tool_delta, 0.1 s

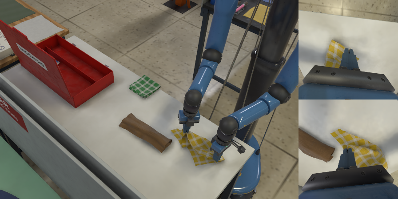R 213 1226 975, -4 100 -1, 99 4 12, 2. L 346 1236 819, -5 100 -5, -73 -7 -68, 2. Base. Camera 1305, 2 72 69, 100 -3 0

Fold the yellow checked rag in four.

R499504474505497496498 L504494472494500498498 B500500500
